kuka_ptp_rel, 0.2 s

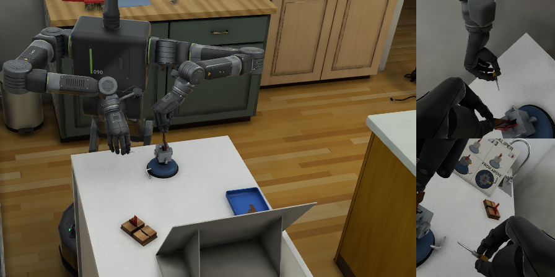R joints 96 11 -95 110 -135 73 -90, 434 117 105, 13 15 -98, 92 34 18, 7, tips 15 35 125, 21 56 126, 4 57 126, -12 51 122, -28 53 110. L joints 120 79 -104 128 98 -56 -15, 383 244 168, 22 8 -97, -48 87 -4, 0, tips 15 -38 125, 17 -50 125, 7 -44 66, -10 -41 59, -21 -40 53. Torso joints 312. Base. Camera 2086 355 1339, -82 2 -57, -3 100 8

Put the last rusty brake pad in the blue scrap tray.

R: PTP_REL {A1 -0.03, A2 -0.07, A3 -0.02, A4 -0.05, A5 -0.03, A6 0.02, A7 0.02}
R: GRIP(0.0)
L: PTP_REL {A1 5.08, A2 -1.04, A3 -3.73, A4 -4.81, A5 -0.45, A6 -4.14, A7 2.02}
L: SET_middle({middle_x 0.0, middle_y -1.0, middle_z -0.7})
L: SET_ring({ring_x 0.2, ring_y -1.0, ring_z -0.8})
